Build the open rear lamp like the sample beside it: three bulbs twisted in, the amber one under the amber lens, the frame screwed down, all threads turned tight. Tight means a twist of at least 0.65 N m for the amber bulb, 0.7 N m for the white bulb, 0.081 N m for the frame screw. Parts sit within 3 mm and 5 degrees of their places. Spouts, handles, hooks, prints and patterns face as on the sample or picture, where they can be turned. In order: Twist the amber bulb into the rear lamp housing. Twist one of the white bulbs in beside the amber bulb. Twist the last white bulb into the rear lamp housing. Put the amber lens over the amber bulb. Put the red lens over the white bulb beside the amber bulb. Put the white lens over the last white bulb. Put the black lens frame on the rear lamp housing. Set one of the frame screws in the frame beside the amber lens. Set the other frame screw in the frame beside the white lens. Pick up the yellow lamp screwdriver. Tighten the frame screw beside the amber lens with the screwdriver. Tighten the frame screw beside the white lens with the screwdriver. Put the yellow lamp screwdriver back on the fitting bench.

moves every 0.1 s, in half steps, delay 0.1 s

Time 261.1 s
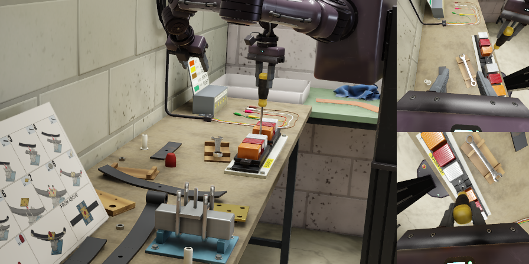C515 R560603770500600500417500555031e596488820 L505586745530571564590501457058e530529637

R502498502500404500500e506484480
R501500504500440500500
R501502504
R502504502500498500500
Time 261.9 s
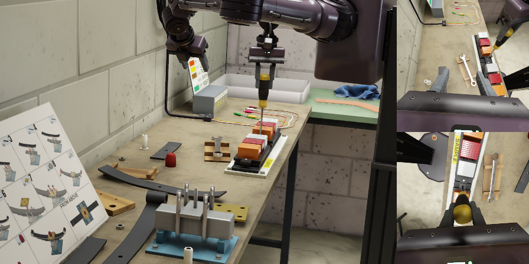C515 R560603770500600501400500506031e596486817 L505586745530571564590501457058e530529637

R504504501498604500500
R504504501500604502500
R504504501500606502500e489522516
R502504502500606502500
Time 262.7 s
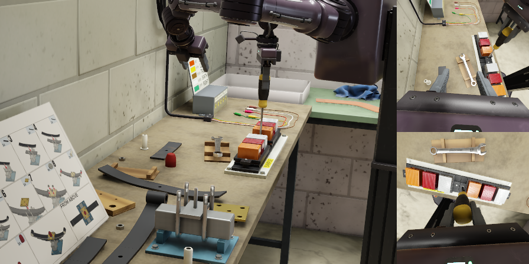C515 R560603770501600500506500600031e593495825 L505586745530571564590501457058e530529637

R502504502500606502500e492520510
R503504504502606502500
R503504504502606502500
R503504504502606502500e489520508
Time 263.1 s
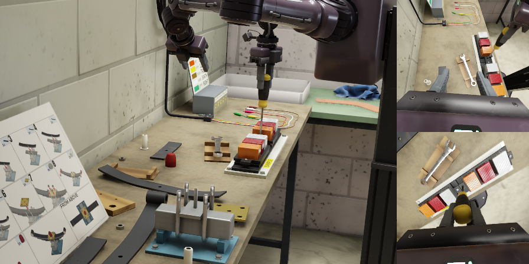C515 R560603770500600500575500566031e592499828 L505586745530571564590501457058e530529637

R503504504502604500500
R503504504502604500500
R503504504502606500500e491518506
R505504503502606500500
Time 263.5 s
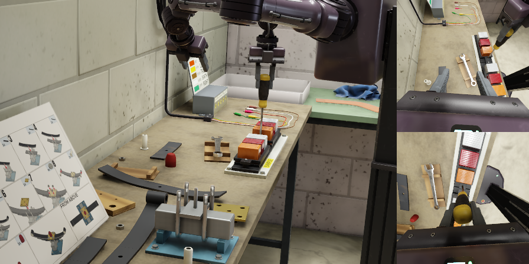C515 R560604770500600499600500493031e591503831 L505586745530571564590501457058e530529637

R505504503502606500500
R505504503502606500500e491518504
R505504503502606500500
R505504503502606500500
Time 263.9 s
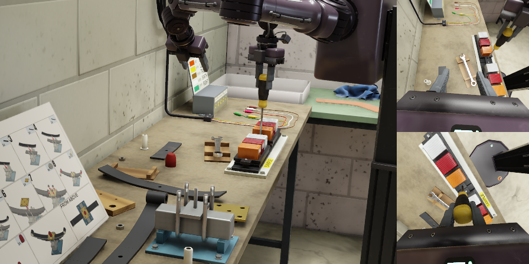C515 R560604770499600499565500424031e590507832 L505586745530571564590501457058e530529637

R505504503502598498500e493516504
R505504503500562498500
hold
hold
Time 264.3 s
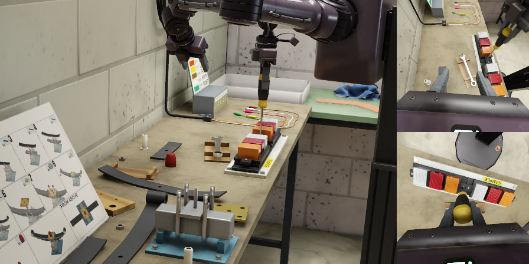C515 R559604770499600500505500400031e589509833 L505586745530571564590500457058e530529637

R506504501502502498500
hold
hold
R507498503
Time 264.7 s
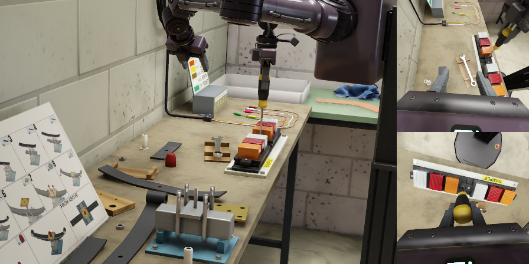C515 R559604770499600500503500400031e589510833 L505586745530571564590501457058e530529637

R507494503500494498500
R507494503500456498500
R507496503502418498500e501486494
R504498501502400500500
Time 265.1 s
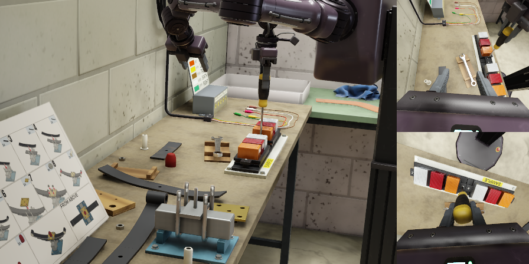C515 R560603770500600500518500402031e590509833 L505586745530571564590500457058e530529637

R504500501502396500500e500484490
R502500502502398500500
R503500504502398500500e502480489
R503500504502396500500
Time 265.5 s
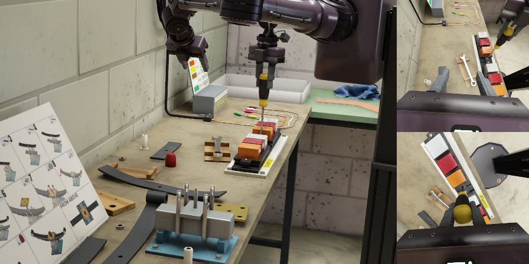C515 R560603770500600500581500442031e590506832 L505586745530571564590501457058e530529637

R503500504502396500500e502480487
R502500502502396502500
R502500502502396502500e502480487
R502498502500398502500
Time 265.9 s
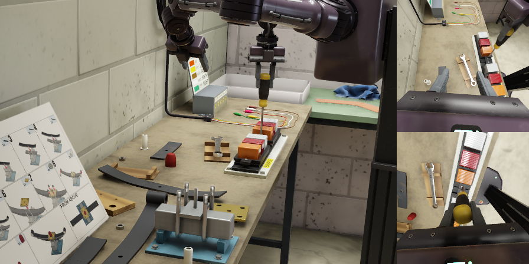C515 R560603770501600499600499508031e591502830 L505586745530571564590500457058e530529637

R503498504500398500500e506480487
R502498502502396500500
R502500502500396502500
R502500502500396502500e506482487
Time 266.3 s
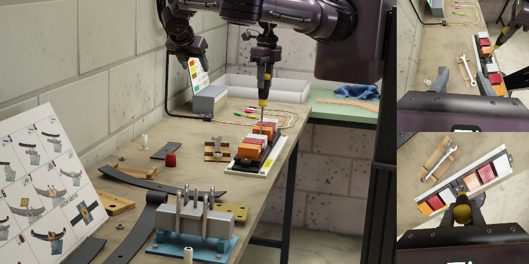C515 R560603770501600500565500576031e593497827 L505586745530571564590500457058e530529637

R502498502500396500500
R502498502500398500500e505480483
R504498499500398500500
R504498499500396500500
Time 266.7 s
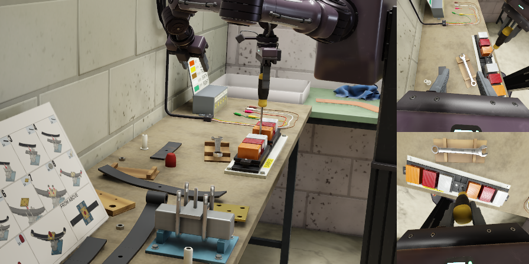C515 R560603770500600500481500598031e594493824 L505586745530571564590501457058e530529637

R502498502500396500500e505482485
R502498502498396500500
R504498501498396500500
R504500501500398500500e506482478
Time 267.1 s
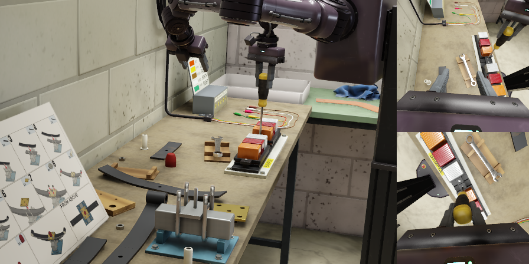C515 R560603770500600500417500555031e596489821 L505586745530571564590501457058e530529637

R502500502500404500500
R500500502500440500500
R501502504500480500500
R502504502
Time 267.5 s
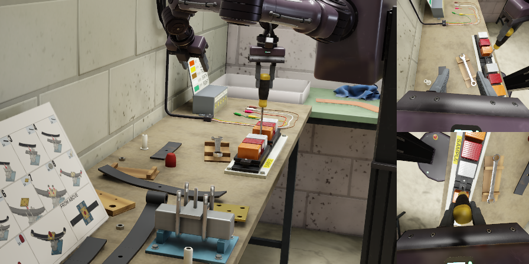C515 R560603770500600500400500494031e597486817 L505586745530571564590501457058e530529637

R504506499500508500500
R504508499500544500500
R504508501500584500500
R504508501498602500500e487522517
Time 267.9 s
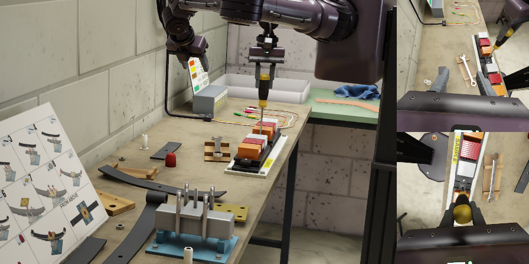C515 R560603770500600501400500506031e596487818 L506586745530571564590501457058e530529637

R504508501498606500500e489520516
R504508501500606500500
R504506501500606502500
R504506501500606502500
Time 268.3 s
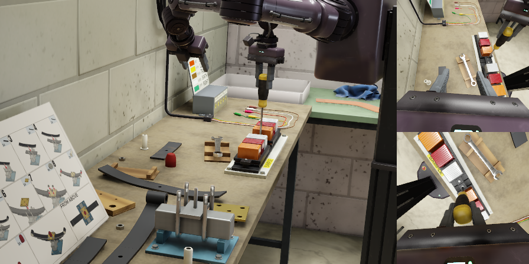C515 R560603770501600500433500574031e594491821 L505586745530571564590501457058e530529637

R502506502500606502500e489524514
R502506502500606502500
R502506502500606502500e491522514
R502506502500606502500
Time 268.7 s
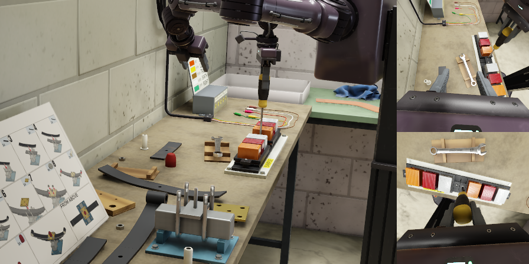C515 R560603770501600500506500600031e593495825 L505586745530571564590501457058e530529637

R503506504500606502500e492522512
R503506504500606502500
R503506504502606502500
R503506504502606502500e489520506
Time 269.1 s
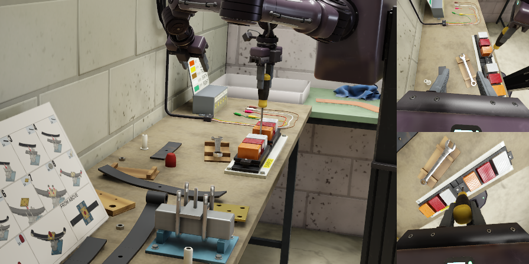C515 R560603770500600499575500566031e592499828 L505586745530571564590501457058e530529637

R503506504502606500500
R503506504502606500500
R505506503502606500500e489520506
R505506503502606500500
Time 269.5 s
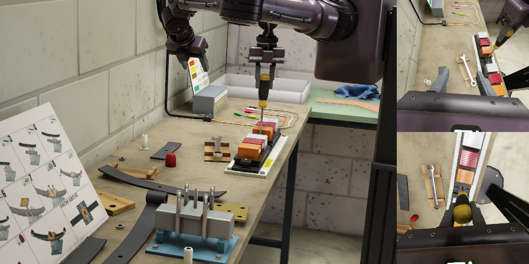C515 R560603770500600499600500493031e591504831 L505586745530571564590501457058e530529637

R505506503502606500500e491520504
R505506503502606500500
R505506503502606500500e491520506
R505506503502606500500
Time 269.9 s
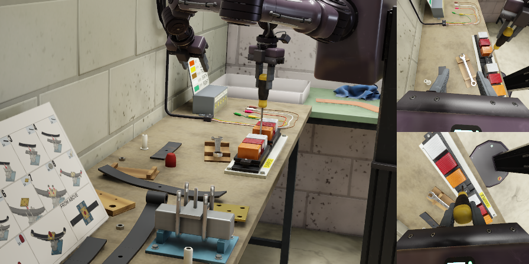C515 R560603770500600500565500424031e590507832 L505586745530571564590501457058e530529637

R505506503500600498500e493518505
R505506503500564498500
R507506503
hold
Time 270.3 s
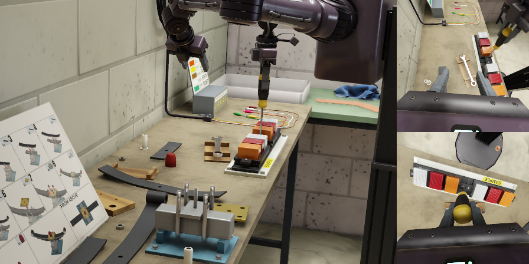C515 R559603770500600500505500400031e589510833 L505586745530571564590501457058e530529637

hold
R507500503
R507494503500494498500
R506494501502458498500
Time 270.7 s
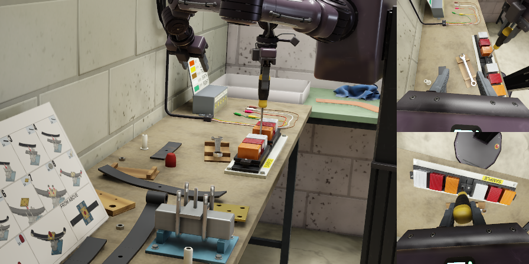C515 R560603770499600500504500400031e589510834 L505586745530571564590500457058e530529637

R504496501502418500500
R502498502500400500500e505482493
R502498502500398500500
R502498500500398500500
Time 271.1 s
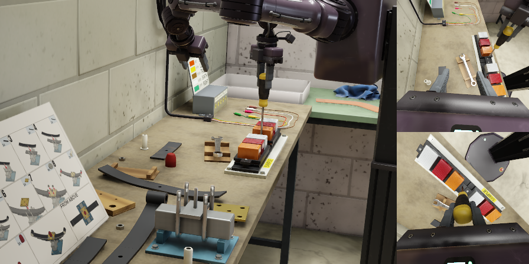C515 R560603770500600500561500421031e590507832 L505586745530571564590501457058e530529637

R504498499500396500500e502484489
R502498502498396500500
R502498502500396500500e507482493
R502498502500396500500
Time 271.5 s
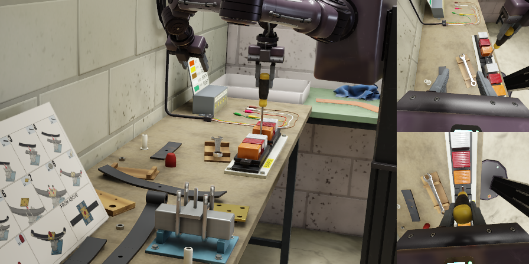C515 R560603770500600500599500488031e591504831 L505586745530571564590501457058e530529637

R504498501500398500500e504482489
R504498499500398500500
R504500501500396500500
R502500502500396500500e506482489
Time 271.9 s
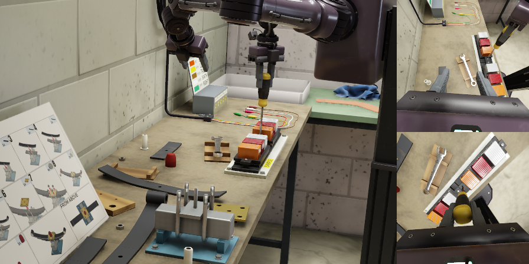C515 R560603770500600501578500562031e592500829 L505586745530571564590501457058e530529637

R502498502498396500500
R502498502500396500500
R504498501500398500500e503480485
R504498501500398500500
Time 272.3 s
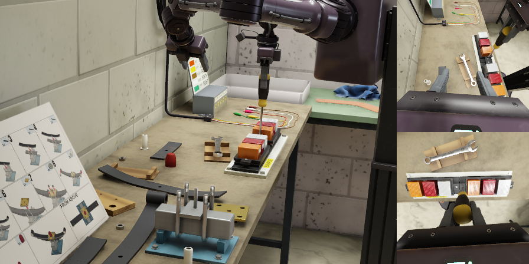C515 R560603770500600501511499599031e593496826 L505586745530571564590500457058e530530637

R504498501500396500500
R502500502500396500500e505482485
R502498500498396498500
R502498502500396498500
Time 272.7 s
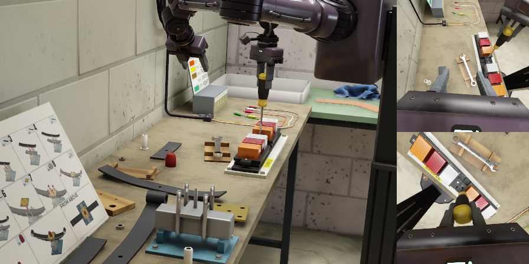C515 R560603770500600500437500577031e594492823 L505586745530571564590501457058e530529637

R502498502500396500500e506482480
R504498501498398500500
R504498501500404500500
R500502502500440500500
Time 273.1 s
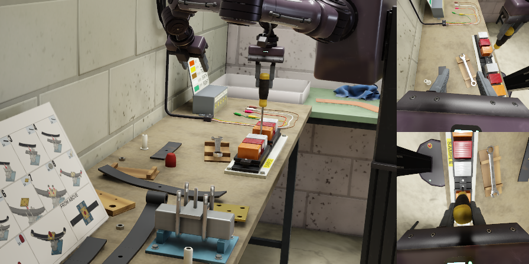C515 R560603770500600500400500510031e596488819 L505586745530571564590500457058e530529637

R499504504
R502504502
R506504499500506500500
R506504499500542500500e492506500
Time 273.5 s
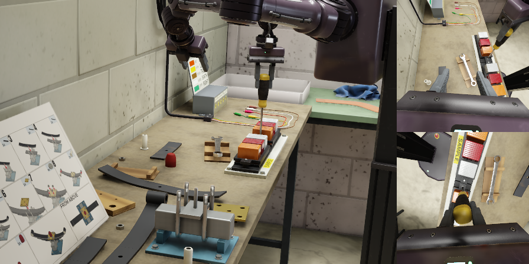C515 R560603770500600500400500493031e596487818 L505586745530571564590501457058e530529637

R506504501500582500500
R504504501500598500500
R504504501500602500500
R504504501500604500500e491522516
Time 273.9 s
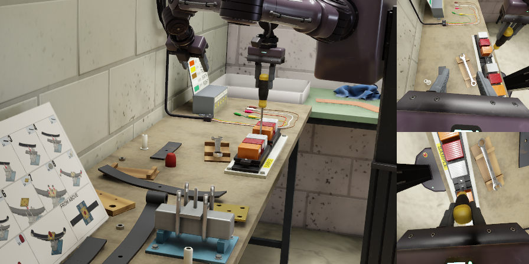C515 R560603770500600501413500550031e595489820 L505586745530571564590501457058e530529637

R504504501500604502500
R504502501500602502500
R504502499500602502500e491520514
R502502502500602502500
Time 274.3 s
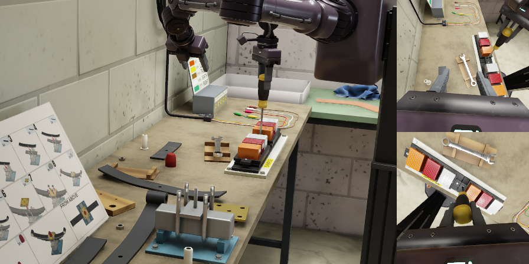C515 R560604770500600500464500593031e594494824 L505586745530571564590501457058e530530637

R502502502500602502500
R500502502500602500500e490518510
R500502502500594500500
R502502502500560502500
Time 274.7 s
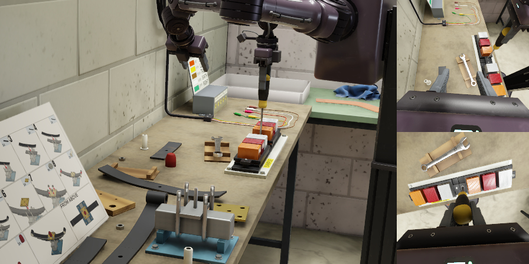C515 R560604770501600500547500588031e592498827 L505586745530571564590501457058e530529637

hold
hold
hold
R502504502
R502506502502508502500
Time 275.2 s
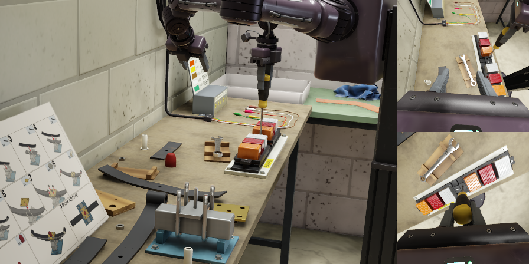C515 R560604770500600499562500579031e592499828 L505586745530571564590501457058e530529637

R502506502502542502500
R503506504502578502500e493516505
R503506504500596502500
R503506504500600502500
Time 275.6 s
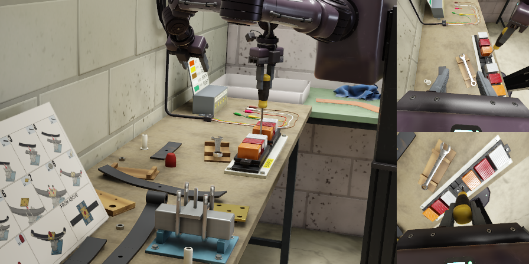C515 R560604770500600500583500556031e591501829 L505586745530571564590501457058e530529637

R503506504502600500500e489518504
R503506504502600500500
R503506504502600500500
R505506503502600500500e491518504
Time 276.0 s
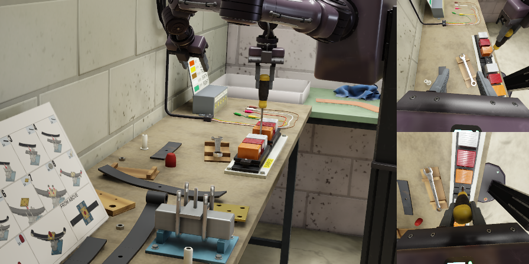C515 R560604770500600499600500493031e590505831 L505586745530571564590501457058e530529637

R505506503502600500500
R505506503502600500500
R505506503502600500500e493516505
R505506503502594498500
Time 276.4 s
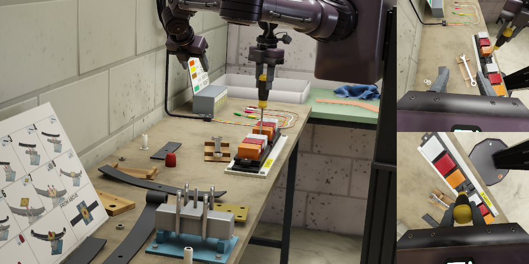C515 R560604770499600500561500421031e589508833 L505586745530571564590501457058e530529637

R505506503502560498500
R507506503500524498500
hold
hold
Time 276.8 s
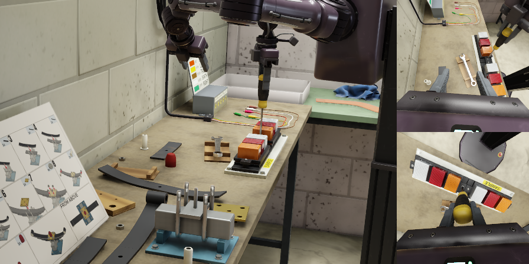C515 R560604770500600500522500402031e589510833 L505586745530571564590501457058e530529637

R507500503
R506494501502494498500
R504494501502458498500
R504496501502418498500e500482490
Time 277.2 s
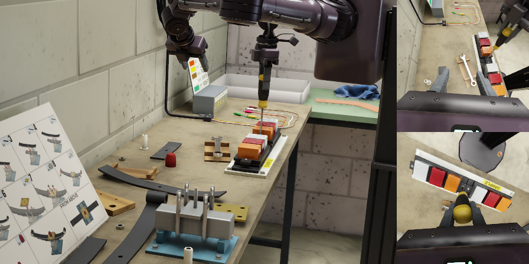C515 R560604770499600500523500403031e589510834 L505586745530571564590500457058e530529637

R504498501500400500500
R504498501500396500500
R504498501500396500500e504480491
R502498502502396500500
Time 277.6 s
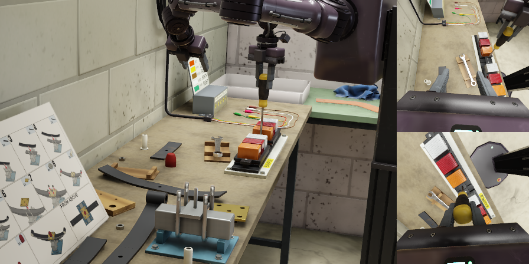C515 R560603770500600500580500441031e590507832 L505586745530571564590501457058e530529637

R502498502502396500500
R502500502500396500500e504482491
R503500504500396502500
R503498504500396502500
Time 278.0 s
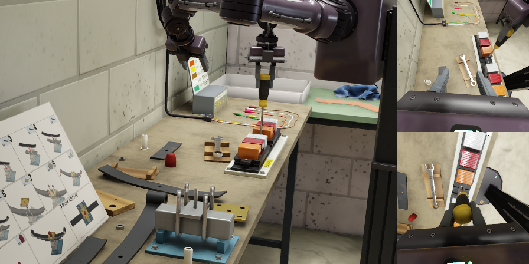C515 R560603770501600500599499516031e591503830 L505586745530571564590500457058e530529637

R502498502502396502500e502480487
R504500501502396500500
R504498501500396500500e506480487
R504500501500396500500
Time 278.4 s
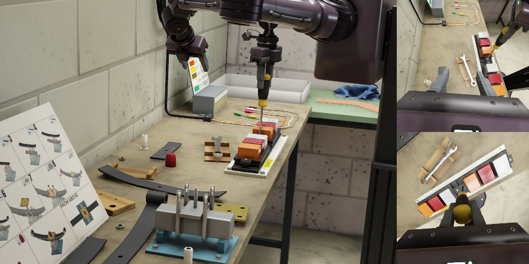C515 R560603770500600501558500582031e592499828 L505586745530571564590501457058e530529637

R502500502500396500500
R502498502500402500500e506484487
R505500503500440500500
R507504503500480500500
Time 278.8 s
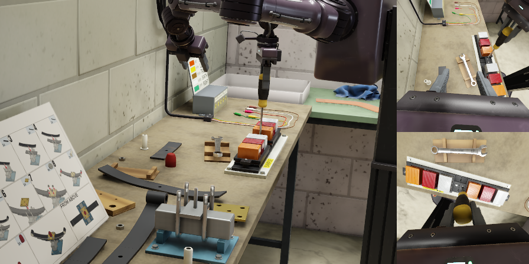C515 R560603770500600500484499599031e593495825 L505586745530571564590500457058e530529637

R504506501
R500506500500506500500
R500504500500540500500
R502504500500578500500
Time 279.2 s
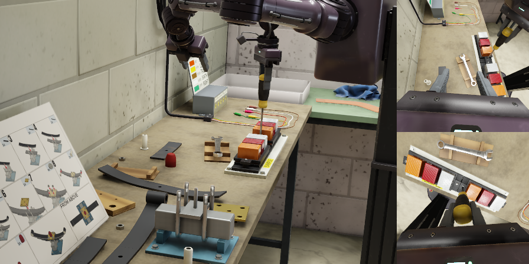C515 R560604770500600500476500597031e593495825 L505586745530571564590501457058e530529637

R502504502500596502500e490518510
R502504502500602502500
R500504502500604502500
R501504504500604502500e494520509
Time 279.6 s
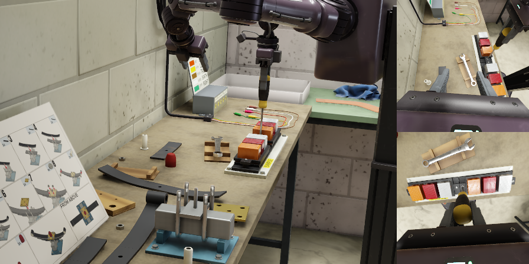C515 R560604770500600500538500593031e592498827 L505586745530571564590501457058e530529637

R501504504500604502500
R503504504500604502500
R503504504502606500500e489520504
R501504504502600500500
